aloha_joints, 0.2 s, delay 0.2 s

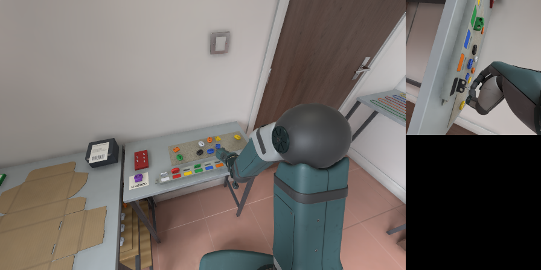R joints -16 23 138 -43 -66, 560 122 51, 73 -36 -58, 45 90 0, 0, tips 17 37 106, 19 52 108, 7 44 67. Torso joints 507. Base. Head 7 44. Camera 22 183 683, 71 9 -69, 12 -99 0
[-0.288, 0.404, 2.402, -0.751, -1.160, 0.00, 0.017, 0.037, 0.106, 0.019, 0.052, 0.108, 0.007, 0.044, 0.067, 0.507, 0.000, 0.000, 0.000, 0.124, 0.767]

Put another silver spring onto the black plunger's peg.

[-0.288, 0.416, 2.401, -0.762, -1.160, 0.00, 0.018, 0.040, 0.105, 0.020, 0.049, 0.106, 0.007, 0.044, 0.067, 0.507, 0.000, 0.000, 0.000, 0.125, 0.767]
